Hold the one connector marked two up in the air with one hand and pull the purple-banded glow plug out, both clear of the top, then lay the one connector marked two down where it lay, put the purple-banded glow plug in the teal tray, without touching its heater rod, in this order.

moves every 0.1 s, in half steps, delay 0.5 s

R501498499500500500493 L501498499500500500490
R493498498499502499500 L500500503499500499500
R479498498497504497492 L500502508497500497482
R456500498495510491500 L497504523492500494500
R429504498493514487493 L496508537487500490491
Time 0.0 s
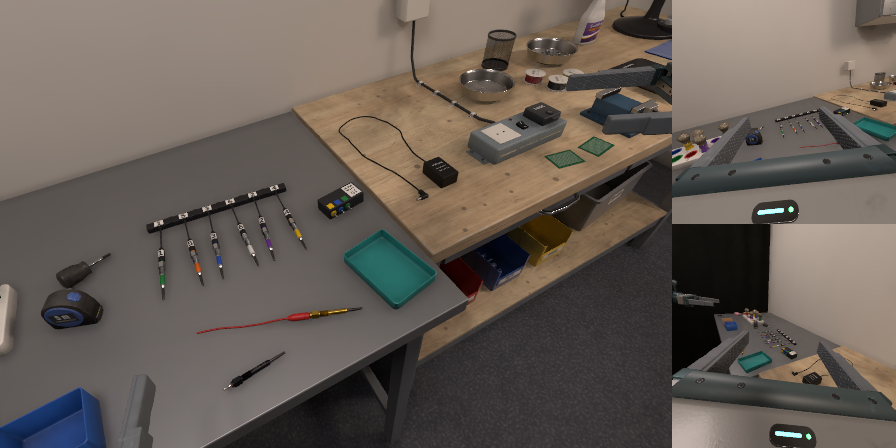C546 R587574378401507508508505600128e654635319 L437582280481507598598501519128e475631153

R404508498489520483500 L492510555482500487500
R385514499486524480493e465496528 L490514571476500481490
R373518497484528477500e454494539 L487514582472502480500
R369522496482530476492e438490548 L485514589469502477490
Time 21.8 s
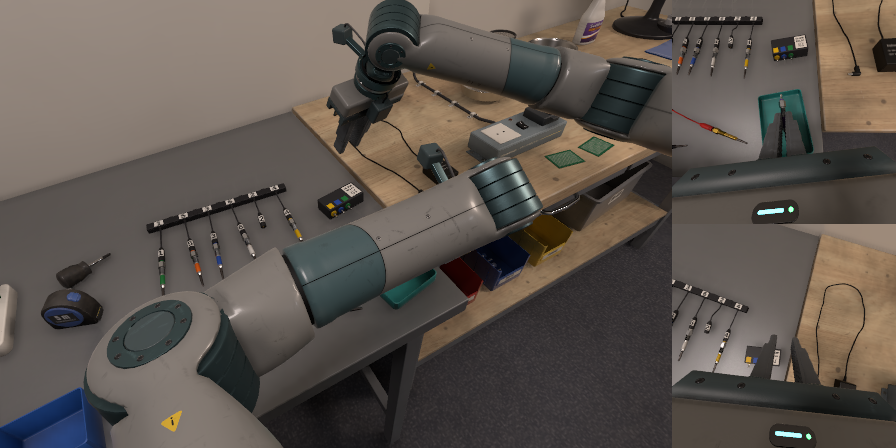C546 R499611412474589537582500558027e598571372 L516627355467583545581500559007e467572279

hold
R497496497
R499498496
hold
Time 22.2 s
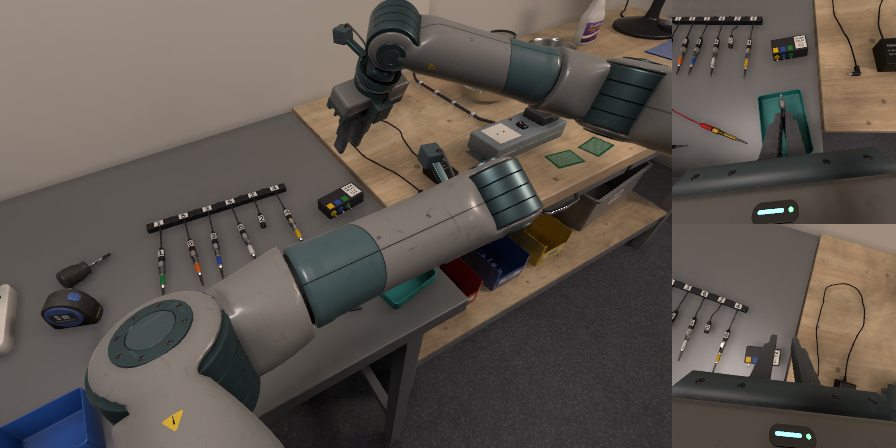C546 R499611412474589537582500558027e598571372 L516627355467583545581500559007e467572279

hold
L500508497500498500500
L499518496500496500500
L499532496
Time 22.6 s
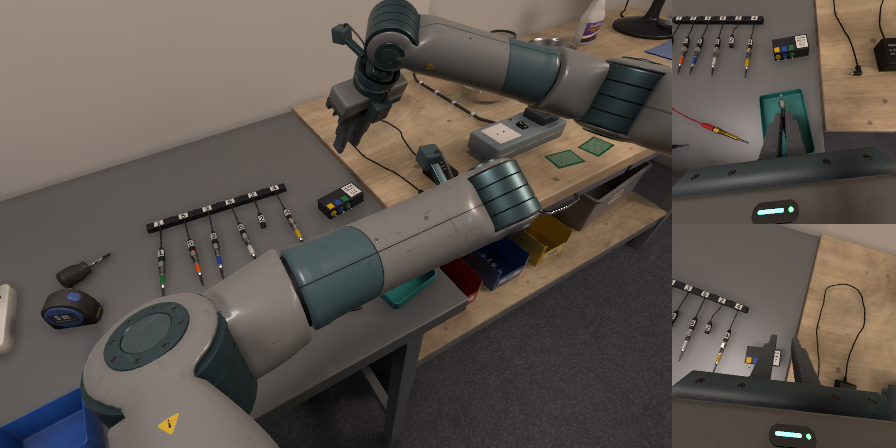C546 R499611412474589537582500558027e598571372 L516627354467583545581500559007e466572278

L499538496500494500500
L500538494
L500534494
L499526496
L499516496500498500520
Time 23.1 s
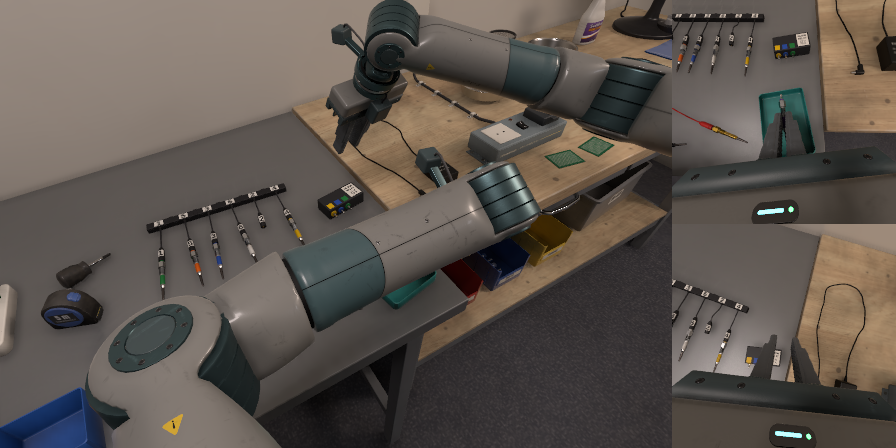C546 R499611411474589537582500558027e598571372 L516628354467583544580500560007e467573278

hold
L500502497
hold
hold
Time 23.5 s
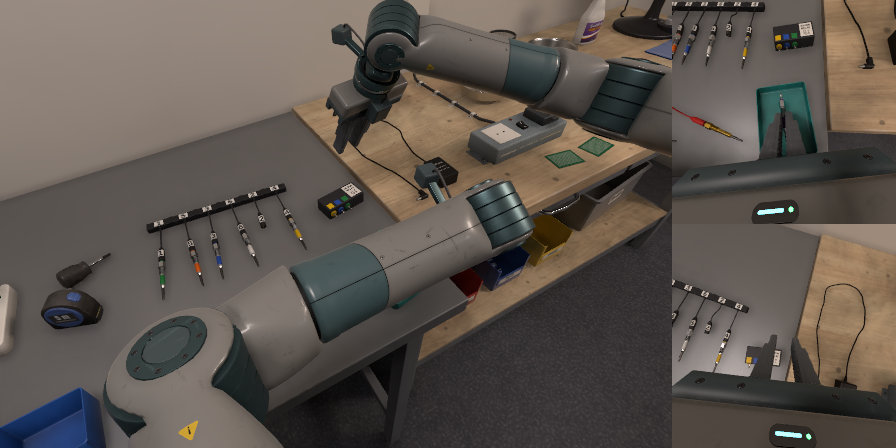C546 R499611412474589537582500558027e598571372 L516635354466583543579500562007e468577278

hold
hold
hold
R501496499 L501498499
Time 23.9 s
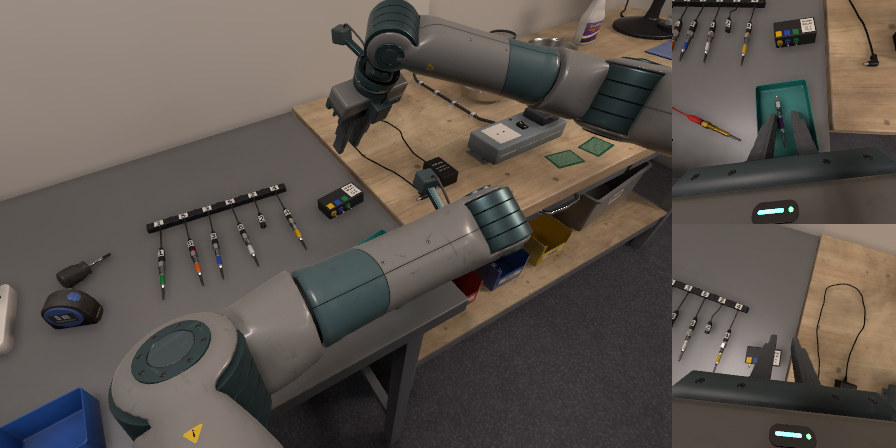C546 R499611412474589537582500558027e598571372 L516637354465583543578500562027e468578278

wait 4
L502482496
L503462494e494474506
L507428487e490432515
L513402482e491414520
L519386474e492394521
L523384467e497388520
